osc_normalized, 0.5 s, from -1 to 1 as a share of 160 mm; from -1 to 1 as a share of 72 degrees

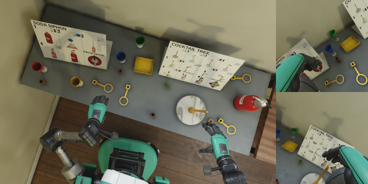R 461 -307 462, 3 31 -95, 100 1 4, 96, tips 15 -12 123, 21 106 124, 4 106 125, -13 107 122, -28 104 102. L 497 157 353, 0 0 -100, -100 0 0, 96, tips 15 12 123, 21 -106 124, 4 -106 125, -13 -107 122, -28 -104 102. Base. Camera 553 6 1414, 6 0 -100, 18 -98 1

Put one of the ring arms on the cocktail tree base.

[-0.023, -0.002, -0.001, 0.021, 0.018, -0.009, -1.00, 0.000, 0.000, 0.000, -0.013, 0.001, 0.000, 0.000, -0.075, 0.006, 0.000, -0.037, 0.006, 0.000, -0.006, 0.006, 0.000, 0.000, 0.000, 0.000, 0.000, 0.000, -1.00, 0.000, 0.000, 0.000, 0.000, 0.000, 0.000, 0.000, 0.000, 0.000, 0.000, 0.000, 0.000, 0.000, 0.000, 0.000, 0.000, 0.000, 0.000]
